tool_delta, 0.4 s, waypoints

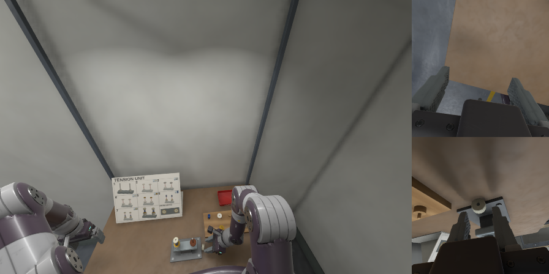R 11 911 288, -59 80 6, -11 -1 -99, 37. L -515 725 241, 0 100 0, 97 0 23, 94. Base. Camera 962, 0 56 83, 100 0 0

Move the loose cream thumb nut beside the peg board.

R502497538500500500500 L500500500 B500500500
